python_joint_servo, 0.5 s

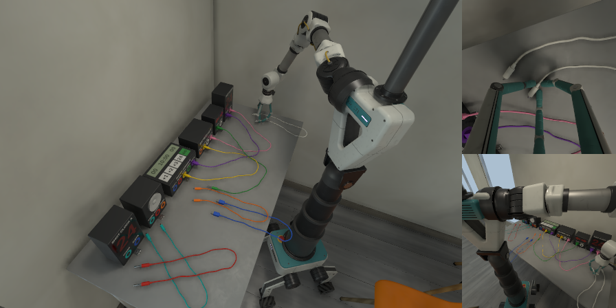R joints 54 108 -129 86 -42 20 21, 74 -686 13, 5 0 -100, -15 99 -1, 13, tips 0 -14 199, 10 6 200, -12 8 200. Torso joints 479. Base. Camera 576 498 1029, -18 -66 -73, -98 22 4
arm.servo_j([0.939, 1.878, -2.246, 1.505, -0.737, 0.341, 0.362])
arm.gripper.move(0.013)
arm.move_thumb(0.000, -0.014, 0.199)
arm.move_index(0.010, 0.006, 0.200)
arm.move_middle(-0.012, 0.008, 0.200)
torso.move(0.479)
base.move(0.000, 0.000, 0.000)

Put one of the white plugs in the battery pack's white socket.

arm.servo_j([0.942, 1.877, -2.250, 1.504, -0.735, 0.340, 0.360])
arm.gripper.move(0.007)
arm.move_thumb(0.000, -0.015, 0.199)
arm.move_index(0.000, 0.000, 0.200)
arm.move_middle(-0.011, 0.007, 0.200)
